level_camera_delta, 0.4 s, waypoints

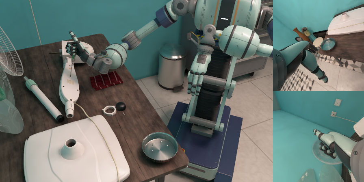R -354 707 1180, -82 -38 -43, -40 -17 90, 0, tips 68 94 80, 22 39 60, 5 38 58, -12 35 52. L 241 759 959, 0 100 0, 37 0 93, 96, tips 15 12 123, 21 -106 124, 4 -106 125, -13 -107 122. Camera 982, 0 64 77, 100 0 0

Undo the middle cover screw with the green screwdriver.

R524513472517446502500t496502500i500504497m500506495r499504495 L499501500500500500500
